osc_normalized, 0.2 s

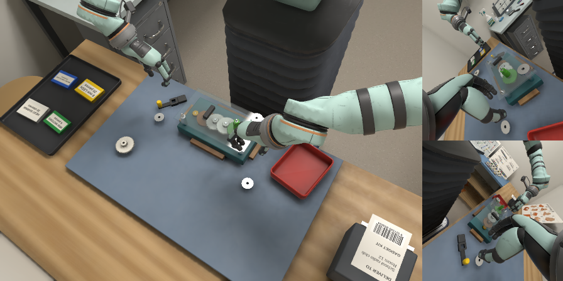R 393 -170 959, 0 0 -100, 0 100 0, 35, tips 13 16 105, 18 63 106, 3 63 106. L 438 122 934, 1 0 -100, -13 99 0, 34, tips 13 -16 105, 18 -63 105, 3 -63 105. Base. Camera 734 285 1558, -37 -34 -86, -55 83 -10

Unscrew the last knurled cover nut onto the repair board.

[0.000, 0.002, -0.001, 0.000, 0.000, 0.000, 0.14, 0.000, 0.000, 0.000, 0.000, 0.000, 0.000, 0.000, 0.000, 0.000, -0.095, -0.036, 0.037, 0.002, 0.000, -0.230, 0.16, 0.000, 0.000, 0.000, 0.000, 0.000, 0.000, 0.000, 0.000, 0.000, 0.000, 0.000, 0.000]
